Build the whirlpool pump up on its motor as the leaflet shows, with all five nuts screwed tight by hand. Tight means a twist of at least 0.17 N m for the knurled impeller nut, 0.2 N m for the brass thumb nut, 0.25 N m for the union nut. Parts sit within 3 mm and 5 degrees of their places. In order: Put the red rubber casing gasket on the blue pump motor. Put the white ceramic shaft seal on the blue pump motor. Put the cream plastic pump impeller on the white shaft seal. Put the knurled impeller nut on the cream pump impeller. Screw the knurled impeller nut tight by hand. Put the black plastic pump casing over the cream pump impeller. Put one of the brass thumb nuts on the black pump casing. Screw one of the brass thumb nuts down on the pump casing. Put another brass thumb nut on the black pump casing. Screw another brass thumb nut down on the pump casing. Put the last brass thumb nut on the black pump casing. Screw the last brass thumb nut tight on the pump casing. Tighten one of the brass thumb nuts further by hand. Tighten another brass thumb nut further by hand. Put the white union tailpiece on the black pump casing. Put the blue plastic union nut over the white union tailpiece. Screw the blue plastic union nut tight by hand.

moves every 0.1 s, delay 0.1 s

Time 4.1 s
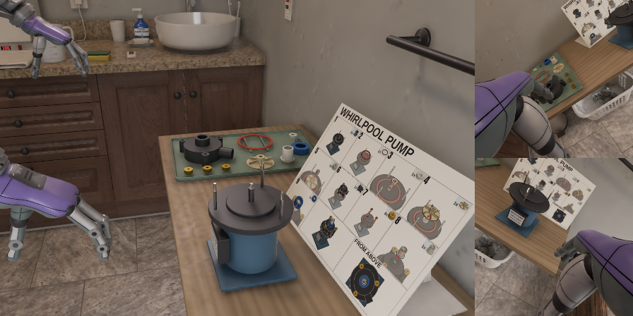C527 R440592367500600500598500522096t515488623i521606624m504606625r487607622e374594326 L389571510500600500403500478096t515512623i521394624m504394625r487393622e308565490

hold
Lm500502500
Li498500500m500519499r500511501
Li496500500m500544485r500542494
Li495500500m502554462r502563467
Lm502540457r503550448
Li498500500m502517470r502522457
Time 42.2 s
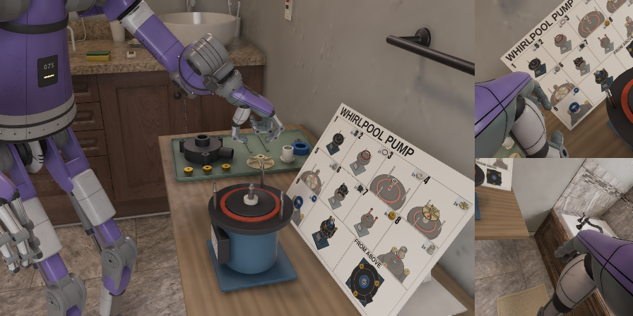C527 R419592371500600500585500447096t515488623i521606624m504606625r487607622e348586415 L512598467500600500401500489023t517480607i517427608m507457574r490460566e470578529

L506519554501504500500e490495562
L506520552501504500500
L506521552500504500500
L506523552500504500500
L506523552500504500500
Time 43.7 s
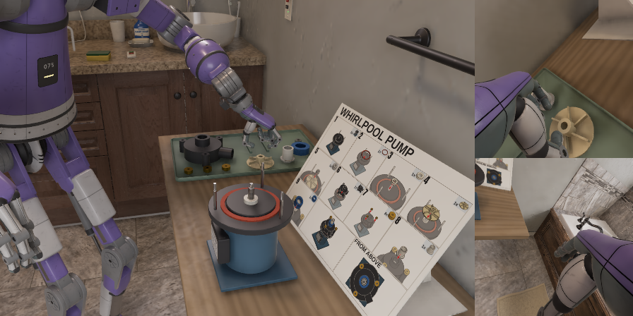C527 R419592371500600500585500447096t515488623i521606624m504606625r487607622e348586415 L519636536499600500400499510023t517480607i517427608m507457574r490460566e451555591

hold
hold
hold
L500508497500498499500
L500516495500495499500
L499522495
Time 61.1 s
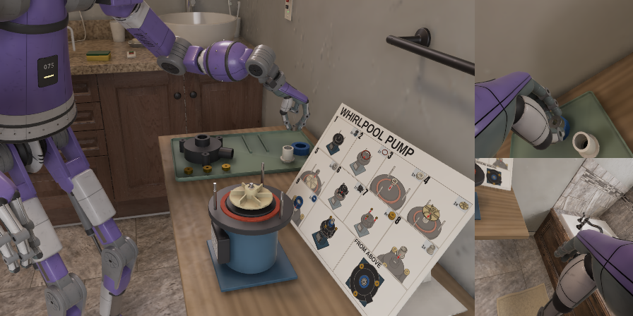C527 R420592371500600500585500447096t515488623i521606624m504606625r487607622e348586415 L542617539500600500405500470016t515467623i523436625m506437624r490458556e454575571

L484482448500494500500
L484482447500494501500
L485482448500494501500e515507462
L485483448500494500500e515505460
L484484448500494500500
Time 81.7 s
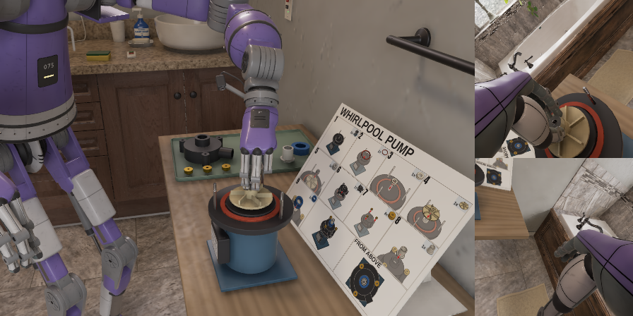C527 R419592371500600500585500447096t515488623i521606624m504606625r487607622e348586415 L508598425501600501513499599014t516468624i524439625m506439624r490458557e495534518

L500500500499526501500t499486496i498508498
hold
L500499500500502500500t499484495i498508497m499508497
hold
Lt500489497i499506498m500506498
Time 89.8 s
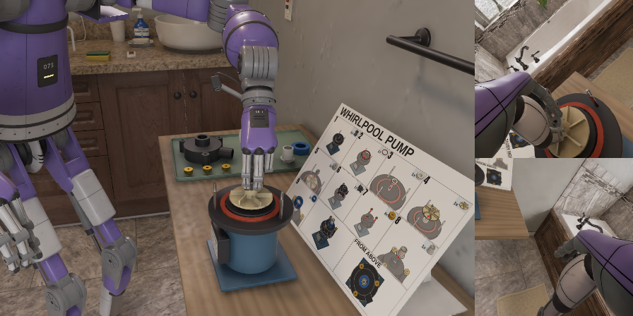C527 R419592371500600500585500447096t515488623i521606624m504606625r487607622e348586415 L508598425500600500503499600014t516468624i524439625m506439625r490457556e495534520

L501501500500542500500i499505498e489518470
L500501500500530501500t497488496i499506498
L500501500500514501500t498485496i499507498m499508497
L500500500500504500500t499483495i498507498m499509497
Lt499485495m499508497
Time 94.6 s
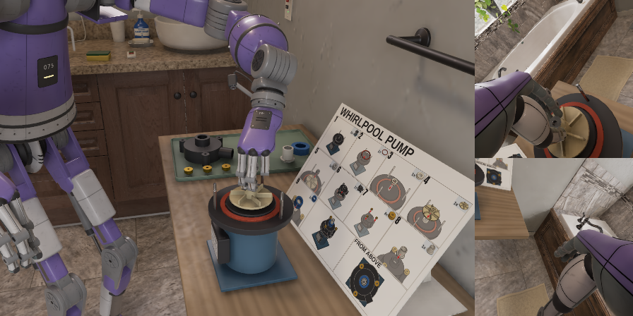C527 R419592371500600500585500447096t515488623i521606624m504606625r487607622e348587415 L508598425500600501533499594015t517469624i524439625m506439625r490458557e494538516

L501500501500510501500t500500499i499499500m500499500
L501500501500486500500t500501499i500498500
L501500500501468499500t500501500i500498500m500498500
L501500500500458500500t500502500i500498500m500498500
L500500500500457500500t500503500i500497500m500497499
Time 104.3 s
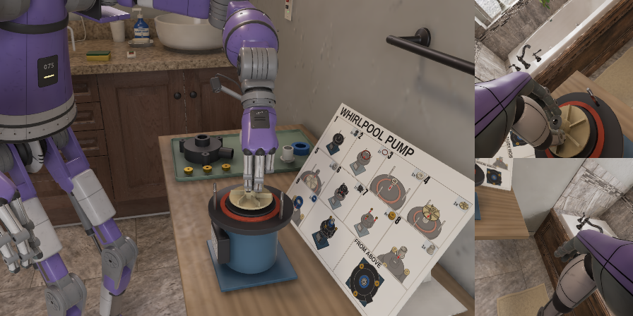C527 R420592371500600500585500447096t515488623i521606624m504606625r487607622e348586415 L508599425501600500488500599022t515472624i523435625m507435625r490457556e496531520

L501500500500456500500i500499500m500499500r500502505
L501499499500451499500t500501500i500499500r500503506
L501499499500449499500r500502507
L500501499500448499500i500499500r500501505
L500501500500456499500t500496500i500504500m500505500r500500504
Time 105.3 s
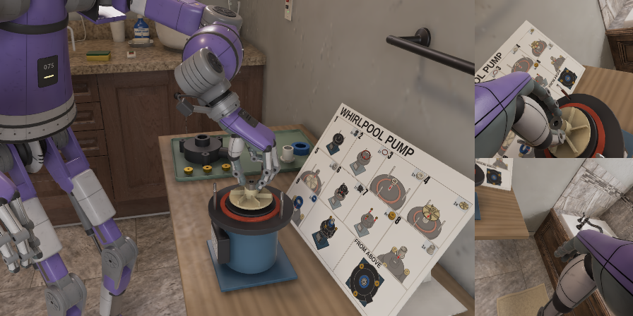C527 R420592371500600500585500447096t515488623i521606624m504606625r487607622e348587415 L508598425500600500404500527019t515472624i523438625m507438625r490460566e490543508

L500501500500549500500t503469488i498512495m499512494e511489534
L500500501499556501500r500500497
L500499500499551501500t502471488i498514495m500513494r500500497e508482522
L500499499499540500500t500473489
L499499498499529500500t498475490m500510495r500500497
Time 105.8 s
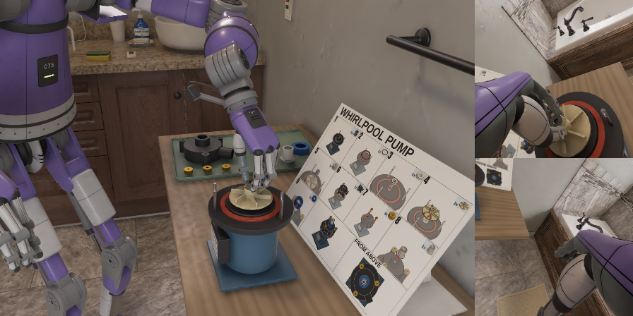C527 R420592371500600500585500447096t515488623i521606624m504606625r487607622e348586415 L508599425500600501448499586013t518467623i524437625m505441624r490460562e494537520

L498499498499525500500t499477491i497515495m500507497r500499497
L498499498500523501500t500480493i497513496m500505498
L498499499500523501500t501481494i498512496r500499498
L498500499500523501500t500483494m501504498r500499498
L497500499500524500500t500484494i498511496m501503498
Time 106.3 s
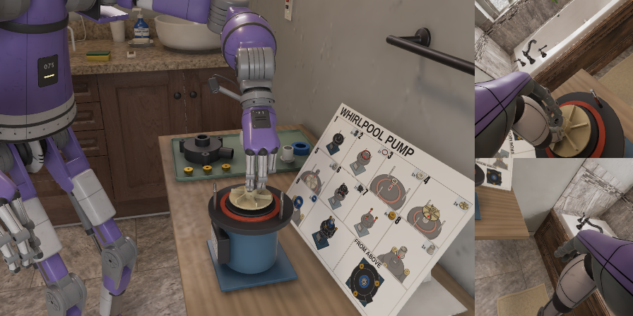C527 R420592371500600500585500447096t515488623i521606624m504606625r487607622e348586415 L509599425500600500492500600013t515467624i524437625m505442624r490459558e495536520

L497500499500524500500t500486495r500499499
L497500500500524501500
L496500500500524501500t499485495m500503499
L496499500500524501500t499483494i498513496
L496499501501520500500t498482494
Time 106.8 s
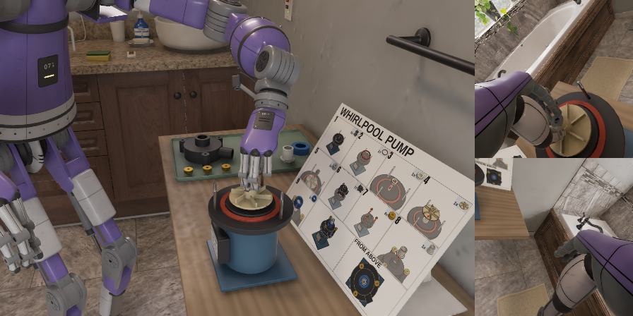C527 R420592371500600500585500447096t515488623i521606624m504606625r487607622e348586415 L509599425500600499532501595013t516467623i523436625m506443624r490457556e493539514

L496500501501512500500t498481493i498515495m500504498
L496500501501505501500t497482494
hold
hold
Lt498489496i500509497m501502499
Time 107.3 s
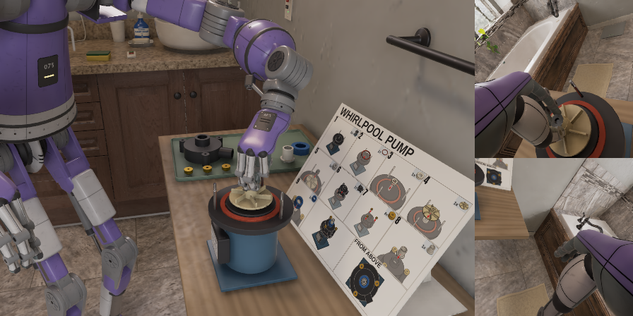C527 R420592371500600500585500447096t515488623i521606624m504606625r487607622e348586415 L509599424500600499549501587013t516467624i523436625m505443624r490457556e491540509

L496500501501497500500t500498500i500502500m500501500e503496504
L496500501501482500500t500501500i500499500m500499500
L497500502501466500500t500501500i499498500m500498500
L497500502500458501500t500501499i500497500m500497500
L498500501500460501500t500502500i500497500m500497500
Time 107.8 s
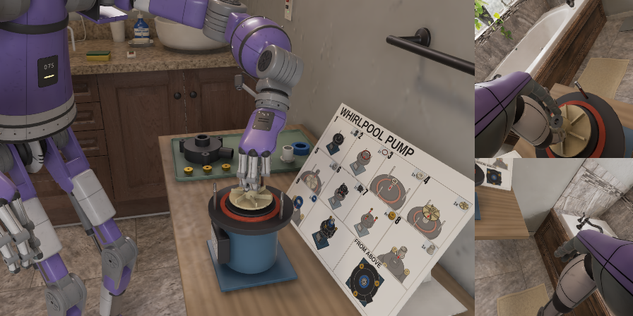C527 R420592371500600500585500447096t515488623i521606624m504606625r487607622e348587415 L509599425501600500527499596016t516470624i523435625m505442624r490457556e493538515

L498500500500460501500t500502500m500497500e502498513
L498500499500458500500i499500500m500498499e496518508
L500500500500456500500i500501500e493528501
L501500500500452500500
L501500500500449499500m500501500
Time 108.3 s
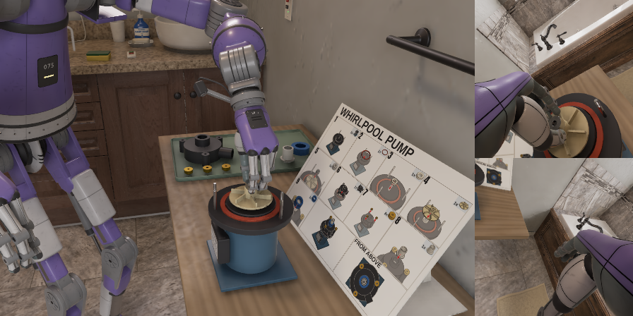C527 R420592371500600500585500447096t515488623i521606624m504606625r487607622e348587415 L508599425499600501457499590022t516472624i522433625m505437624r490457556e493541521

L501499499500448499500t500501500m500498501r500501502
L501500500500448499500t499500501i501501500m501498502r500502510e487509464
L501499500500463499500t499496500i501505500m501502501
L500500500
L500501501501496499500t500499500i500505500m500504500r500500502
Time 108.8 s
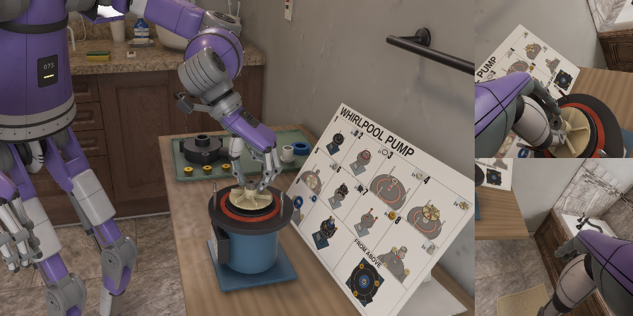C527 R420592371500600500585500447096t515488623i521606624m504606625r487607622e348586415 L508598424499600499405499530022t515472625i524435625m506436625r490460564e489547509

L501500501501501499500t500494498i500502499m500501499
L501500500500518500500t501484495i499506498m500506497r500500498
L500500500500540500500t502477492i498508497m500508496r500500497
L501500501500554500500t502475491i498510497m500510496r500500497e513488536
L500500500500558500500t499475491i498511496m500510496r500500497e512482529
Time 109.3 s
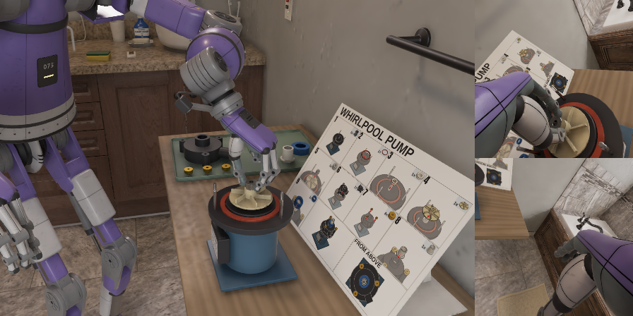C527 R419592371500600500585500447096t515488623i521606624m504606625r487607622e348586415 L508599425500600501414499551015t518469624i523438625m506439624r490460564e490546513

L500500500499548500500i499513495r500500497
L500499499498534501500t494478491m500507496r500500497e505488509
L499499498499526501500t492480492i499513495m500505497r500500497
L498499498499524500500t490482493i498512496m500503498r500499497
L497499498499524500500t488483493m501502499r500499497
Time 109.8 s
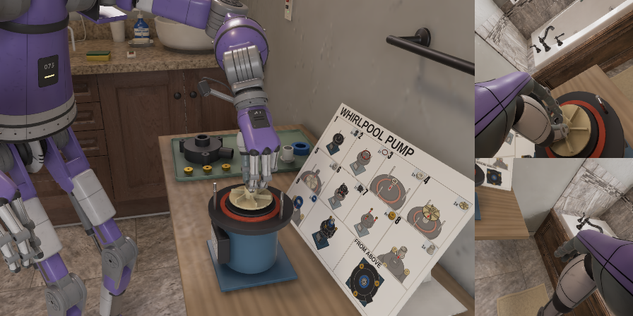C527 R420592371500600500585500447096t515488623i521606624m504606625r487607622e348586415 L509599425500600500471500596012t523466623i524436625m505443623r490459560e494540522

L497499498500525500500
L496499498500524501500t493484494m501500500r500499498
L495499498500524501500t500485495i498515495m500501500
L495499499500524501500t504487496i498516495r500498499
L494499501501525501500t509488497i499511497m500503499
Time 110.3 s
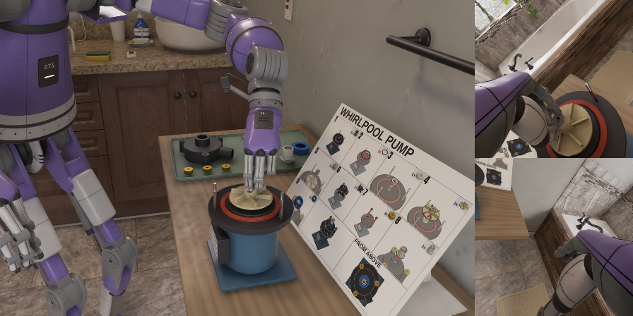C527 R420592371500600500585500447096t515488623i521606624m504606625r487607622e348586415 L510599425500600499511501599006t508461621i523436625m506445623r490458556e493541519

L495500501501525500500t509488497
L495500501501524501500t508489497i499509497m500502499
L494500502501516501500t506491497m500499500
L494500502501508501500t504493498i499508498m500498501
Lt504494498i500508498m500497501
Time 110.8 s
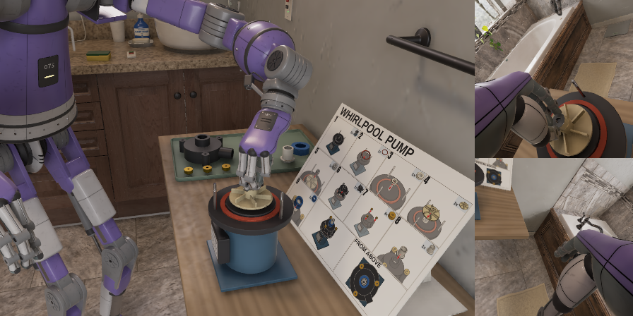C527 R420592370500600500585500447096t515488623i521606624m504606625r487607622e348586415 L509598424500600499548501588008t510463623i523436626m506446623r490456555e491542510

hold
Lt503494499i500507499
L495501502t501497499i499503499m501500500
L495501502501499500500t500499500i499499500m500501500
L496501502501485500500t501500500i499498500m500499500e505498516
L496501502502468501500t501501500i500498500m500498500e508495529
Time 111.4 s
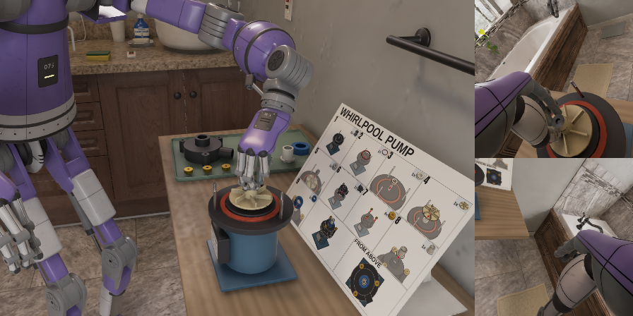C527 R420592371500600500585500447096t515488623i521606624m504606625r487607622e348586415 L509598424501600499549501587011t509466623i523435626m506444623r490456555e491542509

L497501502501458501500t501502500i500497500m500497500
L496501501500456501500t502505500i500495500m500495500e504503525
L497501501500455501500t505506500i500498499m500492501r500502504e498513517
L499501501500454500500t507503501i501503499m501494502r500503511
L501499500499465499500t505502501i501506500m501496502r500503510
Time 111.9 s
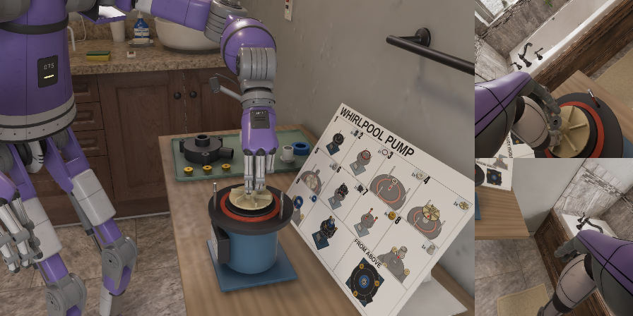C527 R420592371500600500585500447096t515488623i521606624m504606625r487607622e348587415 L508599425500600501484499599022t511471623i523431626m506437624r490457556e493542521

Lt502501501i500504500
Li500504500
Lt500498500i500501500m500502500
L500500500500506500500t501484496i499507498m499508497r500500498
L500500500500515500500t503471489i498513495m499514494r500500497
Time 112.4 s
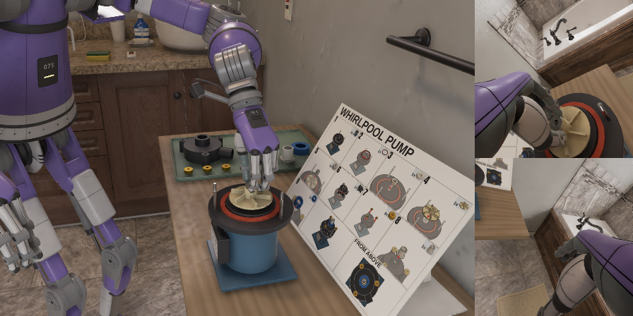C527 R420592371500600500585500447096t515488623i521606624m504606625r487607622e348586415 L508599425500600500455500589023t515473624i524437625m507434625r490460566e492544522

L501500500500520500500t503467486i497516494m499515493r500500497
L501499500500522500500t503470487m500512495r500500497
L500499499500523500500t502472488r500500497
L500499499500524500500i498517494r500500497
L499499499500524500500t499476491i499515495m500508497r500500497
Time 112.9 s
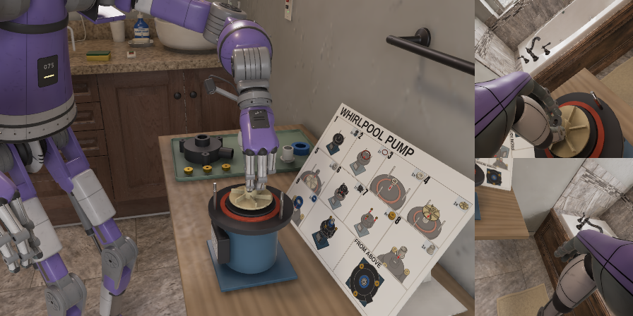C527 R420592371500600500585500447096t515488623i521606624m504606625r487607622e348586415 L508599425500600500487500599014t518468623i523437625m506440624r490460562e493543521

L499499500500524500500t496484495i499511497m500503499r500499497
L498500500500523500500t494485495r500499497
L498500500500523500500t493484494i498512496
L498500500500524500500r500499498
L498500500500524501500t492484494m501503498
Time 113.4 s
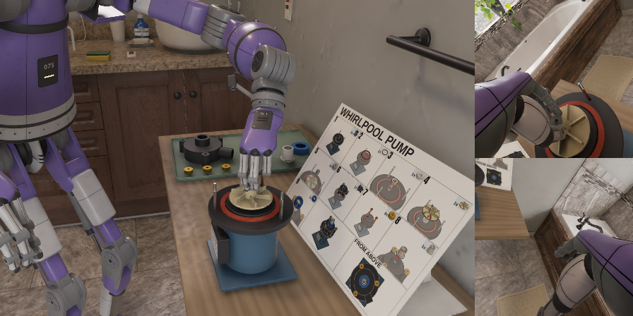C527 R420592371500600500585500447096t515488623i521606624m504606625r487607622e348586415 L509599425500600500527500596013t521467624i524437625m505441624r490459557e492544516

L498500500500518501500r500498499
L497500500501509500500t491484494
Lt490483494
hold
Lt495485495i498511496
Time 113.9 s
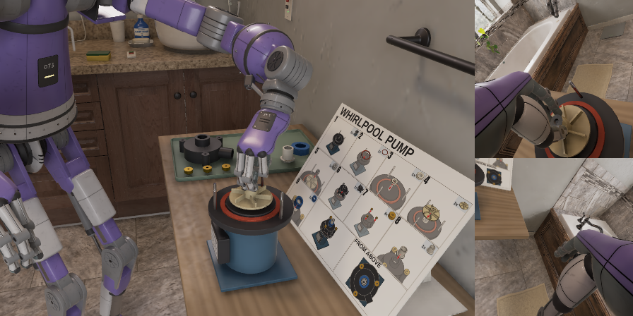C527 R420592371500600500585500447096t515488623i521606624m504606625r487607622e348586415 L509599425500600499549501587013t520467624i524437625m505441624r490457556e490544509

Lt495493498i499505499m500501500
L498500501501500500500t500500499i500499500m500499500
L498500501501487500500t500501500
L499500501501470500500t500501500i500498500m500498500e508498528
L500500501500458500500t499501500i500497500m500497500
L499500501500456500500t500502500i500496500m500497500e505499526
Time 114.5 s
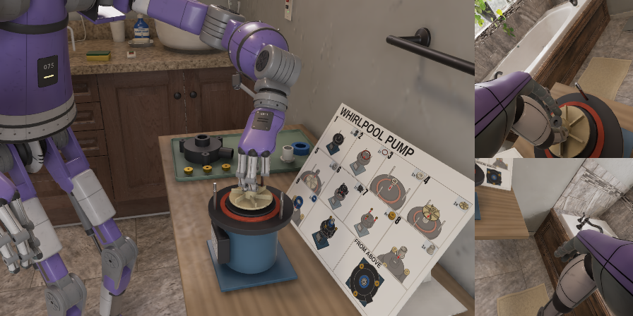C527 R420592371500600500585500447096t515488623i521606624m504606625r487607622e348587415 L508599425500600501524499597018t521470624i524435625m505439624r490457556e491543514

L499500500500456500500e500506517
L500501500500456500500i500499500
L501500500499465500500t494497501i500505500m501502502r500503511
L501499500499482499500
L500500500t496496500i500505500m501503501
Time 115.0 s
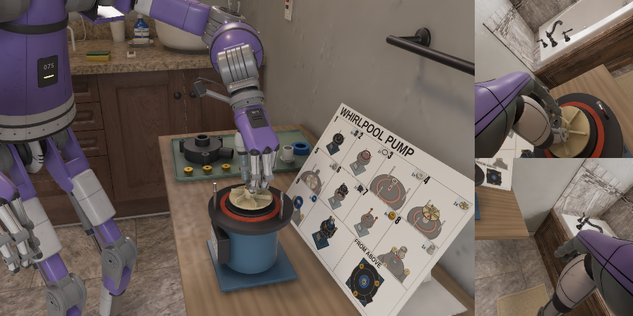C527 R419592371500600500585500447096t515488623i521606624m504606625r487607622e348587415 L508598425499600500456500590020t517471625i524435626m506437625r490459561e492545522

Lt499497499i500501499m500501499r500500502
L500500500500505500500t500490497i499504499m500503498r500500498
L500500500500513500500t501484495i499507498m500506497r500500497
L501500500500520500500t502480493i499509497m500508496r500500497
L500500499500523500500t501480493i499509497m500509496r500500497
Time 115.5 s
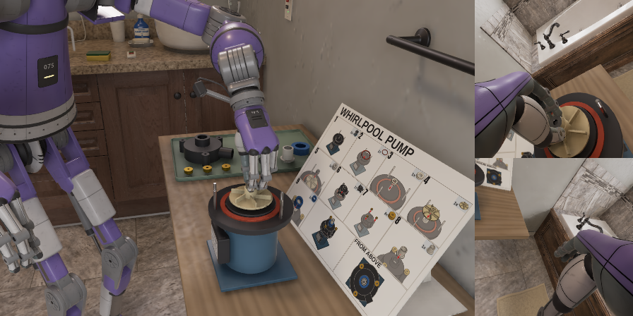C527 R420592371500600500585500447096t515488623i521606624m504606625r487607622e348587415 L508599425500600500465500594015t517468624i523438625m506439625r490460564e492545522

L500500499500524500500i499510497r500500497
L499499499500524500500t497480493i498511497r500500497
L498499499500524501500r500500497
L498499499500524501500
L497500499500524500500t493481493i499512496m500506498r500499497
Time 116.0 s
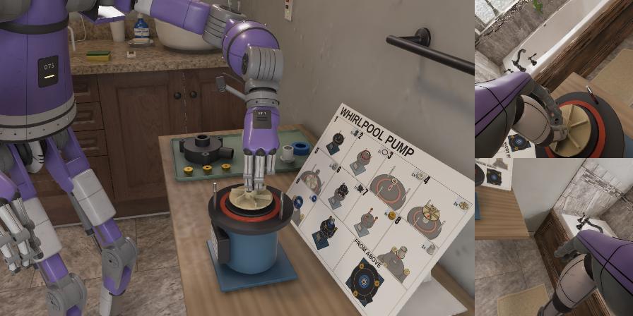C527 R420592371500600500585500447096t515488623i521606624m504606625r487607622e348587415 L509599425500600500505500600014t519467624i523436626m506441624r490460559e492544520

L496500500500524500500
L496500500500525500500t495483494m500502499
L496500500500525501500t494484494i498512496r500499499
L495499500500519501500t494485495m501500500
L495499501501510500500t499487496r499499499
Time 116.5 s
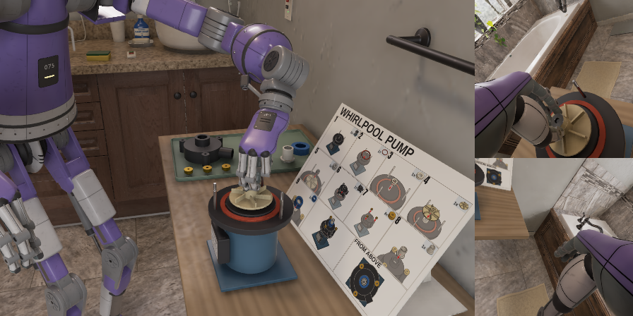C527 R420592371500600500585500447096t515488623i521606624m504606625r487607622e348587415 L509599425500600499545501590012t514466624i524436626m505443624r490458556e491545512

L496500501501504500500i499511497r499499499
L496500501t501487496
hold
Lt501488496i498510497m500499500
Lt500494498i499505498
Lt499500500i501500500m500501500
L497500501501490500500t500501500i500499500m500499500e504498511
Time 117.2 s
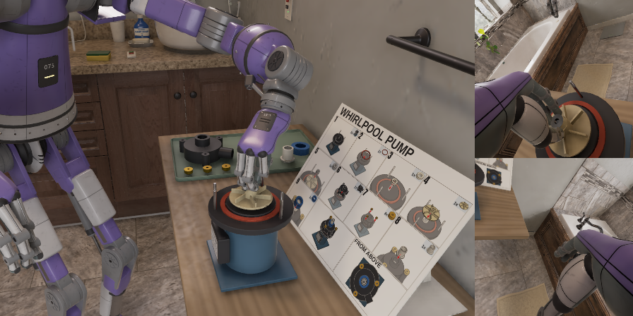C527 R420592371500600500585500447096t515488623i521606624m504606625r487607622e348587415 L509599424500600499549501587014t514468624i524436625m505442624r489457555e490544509

L497500501501473500500t500501500i500498500
L498500502501460500500t501501500i500497500m500497500
L498501502500455501500t501501500i500497500m500497500e504504529
L499501500500454500500t501504500m501493500r500502504
L499501500500455500500m501493500r501503506
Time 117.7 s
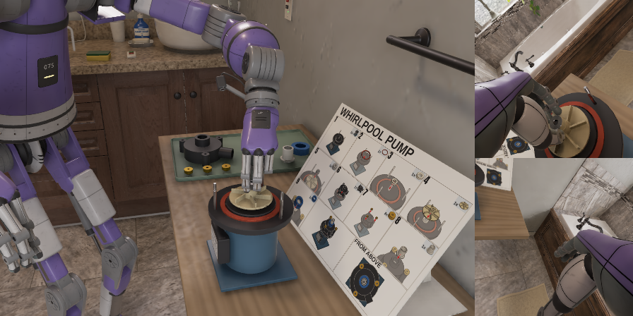C527 R419592371500600500585500447096t515488623i521606624m504606625r487607622e348587415 L508599425500600501497499600021t514471624i524433626m505438624r489457555e492544519

L500499500499461500500t501495500i500506500m501498501r501502510
L501499500499478499500t501494500m500498501
Li500506500
Lt501497499i499502499m500502499
L500500500500504500500t502484494i498507497m500509497r500500498
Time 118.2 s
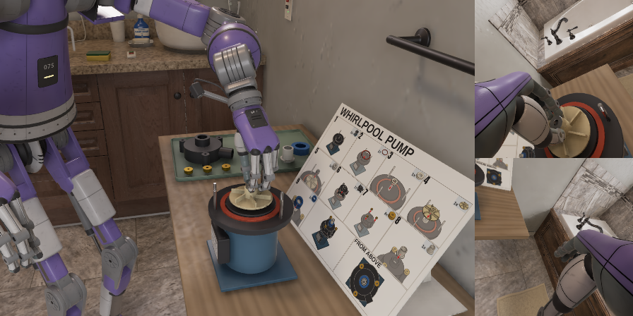C527 R420592371500600500585500447096t515488623i521606624m504606625r487607622e348587415 L508598425500600500454500589020t515470625i524438626m506432625r490460566e492546522

L500500500500512500500t503473489i498512495m499513495r500500497
L501500500500519500500t503471488i498514495m499512495
L501499499500523500500t503472488i498515494r500500497
L500499499500524500500t501472488r500500497
L500499499499524500500t499473489i497515495m500507497r500500497
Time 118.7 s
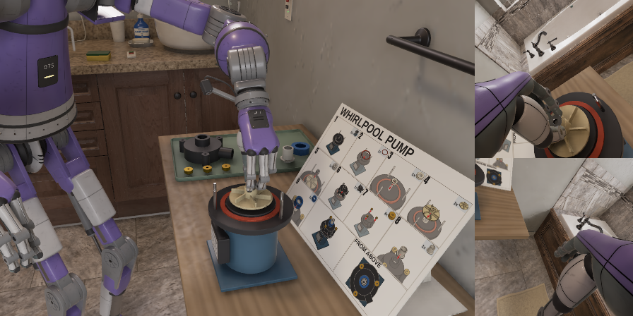C527 R420592371500600500585500447096t515488623i521606624m504606625r487607622e348587415 L508599425500600501479499598013t518467624i524438625m505439623r490460562e492545522

L499499499499524500500t497475490i497515495r500500497
L499499499500524500500t495476490m501505498
L498500499500524500500t494478491m501504498r500499497
L497500499500524501500t495480492i498516495m501502499
L496500499500524501500t495481493i498514495
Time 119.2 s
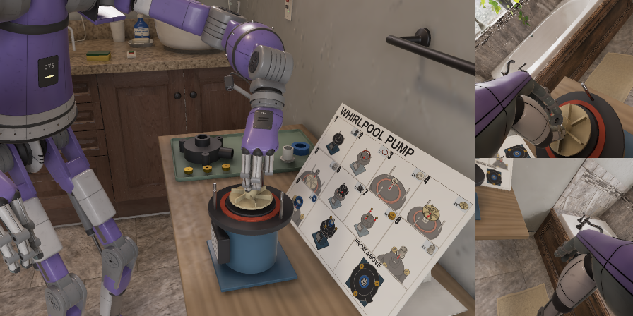C527 R420592371500600500585500447096t515488623i521606624m504606625r487607622e348587415 L509599425500600500520500598013t518466624i524435626m505441623r490459558e492545518

L496500499500524500500t495482494i498515495m501500500r499499499
L495499500500521500500t495483494m501499500
L494499500501513500500t501486495m501498501r500499499
Lt502486495i499513496r500499499
hold
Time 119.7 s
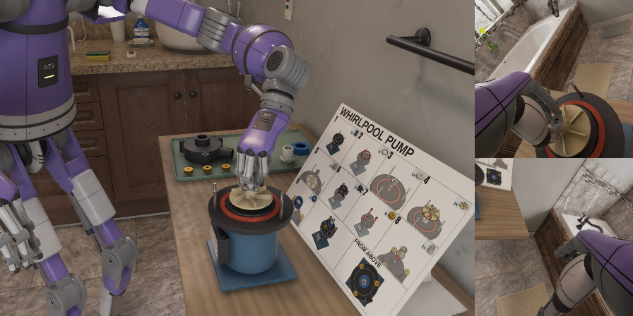C527 R420592371500600500585500447096t515488623i521606624m504606625r487607622e348587415 L509599425500600499549500587013t512466623i523437625m506441623r490458556e490545510

Li499512496
Lt501491497i499507498
L497500501t500498500i499501500
L497500501501494501500t500501500i499499500m500499500
L497500501501477501500t500501500i500498500m500498500
L498501501501462500500t500501500i500497500m500497500
L498501501500456500500t501501500i500497500m500497500
